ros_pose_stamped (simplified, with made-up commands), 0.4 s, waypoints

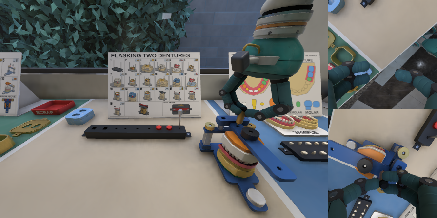R 414 -180 941, 3 -1 -100, 87 49 2, 2, tips 0 -12 129, 12 7 130, -12 8 130. L 328 356 1040, 0 -1 -100, -74 -67 1, 39, tips 0 28 129, 12 -28 130, -12 -28 130. Base. Head 0 28. Camera 199 0 1069, 88 0 -47, 0 -100 0
right_pose: {position: {x: 0.4136, y: -0.1798, z: 0.9409}, orientation: {x: 0.506, y: 0.863, z: 0.003, w: 0.013}}
right_gripper: {position: 0.0021}
right_thumb: {thumb_x: 0.0000, thumb_y: -0.0115, thumb_z: 0.1288}
right_index: {index_x: 0.0115, index_y: 0.0075, index_z: 0.1302}
right_middle: {middle_x: -0.0115, middle_y: 0.0078, middle_z: 0.1302}
left_pose: {position: {x: 0.3279, y: 0.3559, z: 1.0395}, orientation: {x: 0.914, y: -0.406, z: 0.001, w: 0.006}}
left_gripper: {position: 0.0392}
left_thumb: {thumb_x: 0.0000, thumb_y: 0.0285, thumb_z: 0.1291}
left_index: {index_x: 0.0115, index_y: -0.0278, index_z: 0.1305}
left_middle: {middle_x: -0.0115, middle_y: -0.0278, middle_z: 0.1302}
base: {forward: 0.0000, left: 0.0000, turn_left: 0.000}
head: {pan: 0.000, tilt: 0.488}

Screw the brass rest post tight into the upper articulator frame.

right_pose: {position: {x: 0.4120, y: -0.1807, z: 0.9327}, orientation: {x: 0.506, y: 0.863, z: 0.003, w: 0.014}}
right_gripper: {position: 0.0000}
right_thumb: {thumb_x: 0.0000, thumb_y: -0.0065, thumb_z: 0.1264}
right_index: {index_x: 0.0115, index_y: 0.0031, index_z: 0.1280}
right_middle: {middle_x: -0.0115, middle_y: 0.0033, middle_z: 0.1279}
left_thumb: {thumb_x: 0.0000, thumb_y: 0.0287, thumb_z: 0.1291}
left_index: {index_x: 0.0115, index_y: -0.0280, index_z: 0.1304}
left_middle: {middle_x: -0.0115, middle_y: -0.0279, middle_z: 0.1301}
base: {forward: -0.0001, left: 0.0000, turn_left: 0.000}
